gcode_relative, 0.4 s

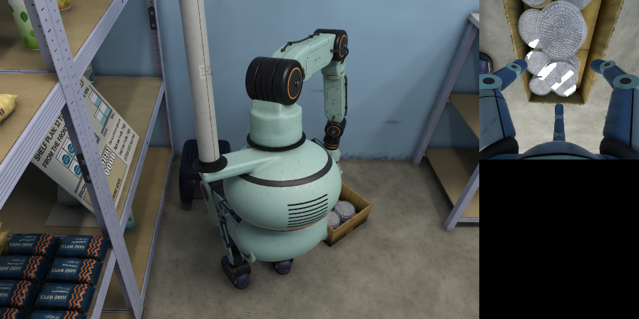R 185 -385 230, 0 -1 -100, -17 -99 1, 109, tips 0 -63 146, 54 31 147, -54 31 147. Base. Camera -832 419 1393, 70 -28 -66, -35 -94 2

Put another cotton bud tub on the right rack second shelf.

G91 G1 X0.0 Y0.0 Z0.0 A0.0 B0.0 C0.0 S108.9
M100 (base) 0.0 0.0 -3.4
